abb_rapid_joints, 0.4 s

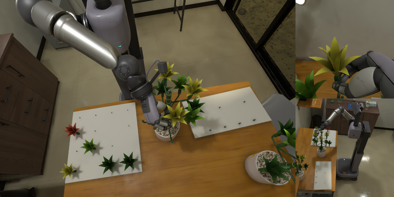R joints 139 0 48 86 101 26 -55, 563 181 374, 14 71 -69, 95 -30 -12, 6, tips 13 28 104, 21 47 105, 5 47 105, -9 36 47. Torso joints 838. Base. Camera 712 122 807, -48 -1 -88, 14 99 -9
MoveAbsJ [138.9,0.0,48.4,86.2,101.0,26.5,-54.9], vmax, fine, tool0;
g_MoveTo 6.3;
Set_thumb [13.2,28.4,104.0];
Set_index [20.8,47.4,105.3];
Set_middle [5.0,47.2,105.0];
Set_ring [-8.7,36.4,46.9];
Set_torso [838.0];
Set_base [0.0,0.0,0.0];

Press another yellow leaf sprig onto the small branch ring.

MoveAbsJ [137.3,-1.4,47.3,85.1,99.8,25.5,-53.6], vmax, fine, tool0;
g_MoveTo 0.0;
Set_thumb [15.0,47.1,97.0];
Set_index [17.8,36.4,101.4];
Set_middle [5.0,41.1,101.9];
Set_ring [-8.7,36.4,47.3];
